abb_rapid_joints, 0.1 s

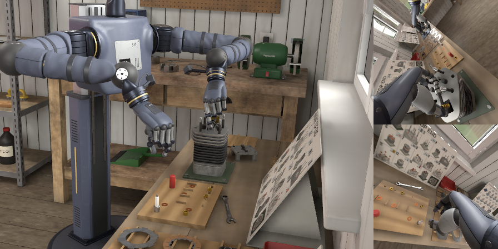R joints 94 66 -98 102 72 -52 31, 585 -319 172, 0 0 -100, 98 21 0, 10, tips 15 29 124, 15 64 125, 7 44 74, -10 40 66, -21 39 60. L joints 85 38 -89 114 67 -57 16, 499 34 164, 14 9 -99, -46 89 1, 58, tips 15 4 125, 15 -94 126, 6 -45 63, -10 -43 56, -22 -42 51. Torso joints 640. Base. Camera 1395 -1182 608, -61 74 -29, 76 65 4
T_ROB_R: MoveAbsJ [93.8,65.9,-98.2,101.6,72.5,-51.9,30.7], vmax, fine, tool0;
T_ROB_R: g_MoveTo 10.1;
T_ROB_R: Set_thumb [15.3,29.0,124.3];
T_ROB_R: Set_index [15.0,64.5,125.5];
T_ROB_R: Set_middle [6.6,43.9,74.0];
T_ROB_R: Set_ring [-9.6,40.2,65.9];
T_ROB_R: Set_little [-21.1,38.7,59.9];
T_ROB_L: MoveAbsJ [85.1,38.0,-88.9,113.9,67.3,-56.7,15.5], vmax, fine, tool0;
T_ROB_L: g_MoveTo 57.8;
T_ROB_L: Set_thumb [14.6,3.7,124.6];
T_ROB_L: Set_index [15.2,-93.5,125.9];
T_ROB_L: Set_middle [6.4,-44.8,63.0];
T_ROB_L: Set_ring [-10.3,-43.1,56.0];
T_ROB_L: Set_little [-22.0,-41.7,50.9];
Set_torso [639.8];
Set_base [0.0,0.0,0.0];

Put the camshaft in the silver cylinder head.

T_ROB_R: MoveAbsJ [93.8,65.9,-98.2,101.5,72.6,-51.9,30.6], vmax, fine, tool0;
T_ROB_R: Set_thumb [15.1,28.3,124.3];
T_ROB_R: Set_index [14.8,64.3,125.5];
T_ROB_R: Set_middle [5.7,44.2,73.3];
T_ROB_R: Set_ring [-9.7,40.4,65.7];
T_ROB_R: Set_little [-21.8,39.4,59.1];
T_ROB_L: MoveAbsJ [84.8,37.8,-89.1,113.9,66.9,-56.5,15.7], vmax, fine, tool0;
T_ROB_L: g_MoveTo 43.0;
T_ROB_L: Set_thumb [16.3,-12.6,126.5];
T_ROB_L: Set_index [16.2,-76.9,126.9];
T_ROB_L: Set_middle [6.4,-44.9,63.0];
T_ROB_L: Set_ring [-10.7,-42.6,55.6];
T_ROB_L: Set_little [-21.4,-40.9,51.5];
